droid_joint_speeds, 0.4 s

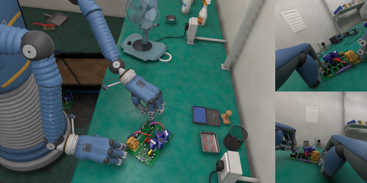R joints 92 1 -19 93 -4 82 51, 800 -389 20, 70 32 -64, 71 -43 56, 0, tips 37 71 129, 33 71 196, 11 70 120, -19 64 107. L joints 85 -10 46 48 10 20 -57, 912 -216 52, 37 -25 -89, -80 40 -45, 0, tips 36 -69 129, 32 -75 198, 11 -70 120, -19 -65 106. Torso joints 275. Camera 878 -925 1007, -5 67 -74, 99 12 5

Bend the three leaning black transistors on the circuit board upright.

[0.00, 0.00, 0.00, 0.00, 0.00, 0.00, 0.00, 1.00, 0.000, 0.000, 0.000, 0.000, 0.000, 0.000, 0.000, 0.000, 0.000, 0.000, 0.000, 0.000, 0.00, -0.01, 0.00, 0.00, 0.01, 0.00, 0.00, 1.00, 0.000, 0.000, 0.000, 0.000, 0.000, 0.000, 0.000, 0.000, 0.000, 0.000, 0.000, 0.000, 0.000]
